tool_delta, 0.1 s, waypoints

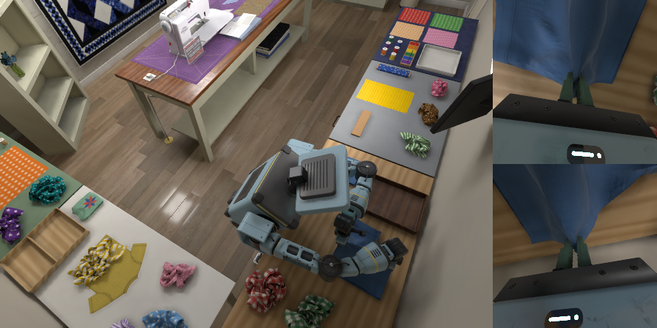R 586 1456 364, 13 99 -7, 52 -1 86, 10. L 400 1455 477, 21 97 -12, -52 0 -85, 9. Base. Camera 1576, -6 82 56, 100 8 0

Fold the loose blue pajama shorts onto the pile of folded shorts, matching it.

R497500463500501499496 L507498466501499500498 B500500500
